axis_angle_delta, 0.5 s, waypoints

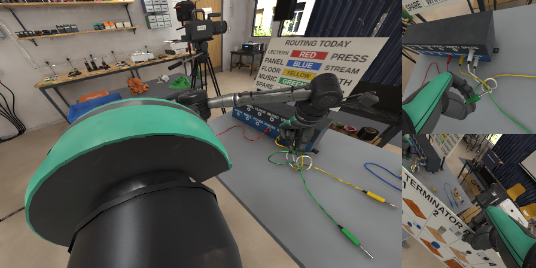R 582 -330 372, -6 0 -100, 71 70 -4, 0, tips 15 40 125, 21 53 126, 5 51 123, -12 48 122, -27 49 108. L 461 270 121, -14 -34 -93, -47 -80 36, 9, tips 15 -34 124, 23 -58 125, 7 -59 125, -10 -42 56, -22 -42 51. Base. Head 69 37. Camera 73 81 479, 23 74 -63, 93 -36 -9

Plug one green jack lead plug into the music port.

right position: 0.0 0.0 0.1; rotation: -0.22 -0.97 0.05 0.1; thumb: -0.1 3.3 -1.7; index: -0.2 -2.4 -1.2; middle: 0.0 -0.8 -0.5; ring: 0.1 -0.4 -0.2
left position: -1.3 13.1 0.9; rotation: 0.09 -0.01 1.00 37.2; gripper: 0.0; thumb: 0.2 -2.0 -0.8; index: -0.2 1.1 -0.4; middle: -0.1 0.9 -0.5; ring: 0.0 0.0 0.0; little: 0.0 0.0 0.0
base: 0.0 0.0 0.0
head: -0.1 0.0
